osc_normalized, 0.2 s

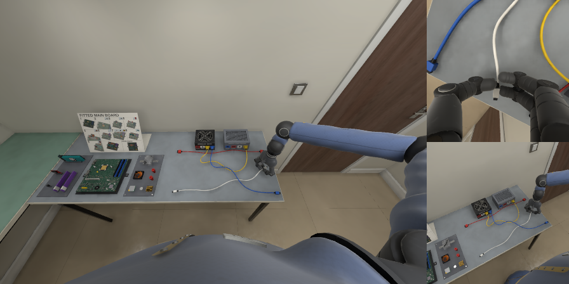R 591 -337 848, 1 1 -100, 86 51 2, 3, tips 0 -14 158, 15 10 159, -15 13 161. Base. Camera 133 -9 1699, 64 0 -77, -1 -100 -1

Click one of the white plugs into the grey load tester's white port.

[0.123, 0.149, 0.028, -0.001, -0.003, 0.329, 1.00, 0.000, 0.019, -0.008, 0.000, -0.008, -0.001, 0.000, -0.011, -0.003, 0.000, 0.000, -0.001]
